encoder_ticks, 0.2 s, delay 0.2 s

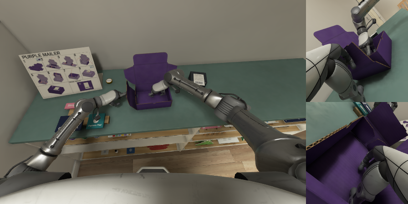R joints 47 23 -52 73 79 -58 -65, 660 -28 7, 17 4 -98, -18 98 1, 30, tips 14 19 122, 16 82 123, 7 47 80, -11 43 71. L joints 4 37 -18 111 75 -38 -47, 573 197 72, 39 -39 -83, -44 71 -54, 30, tips 14 -19 122, 16 -83 124, 7 -47 80, -11 -43 71. Torso joints 866. Base. Head 0 55. Camera 122 1 704, 57 0 -82, 0 -100 0
2579,2314,1454,2875,2945,1384,1309,30,14,19,122,16,82,123,7,47,80,-11,43,71,2096,2467,1840,3306,2905,1618,1509,30,14,-19,122,16,-83,124,7,-47,80,-11,-43,71,866,0,0,2048,2048,2676

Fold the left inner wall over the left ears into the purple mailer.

2575,2305,1457,2850,2960,1389,1282,26,14,22,124,16,82,124,7,47,80,-11,43,70,2186,2458,1806,3235,3095,1548,1335,30,15,-19,122,16,-83,123,7,-47,80,-11,-43,71,865,0,0,2048,2049,2675
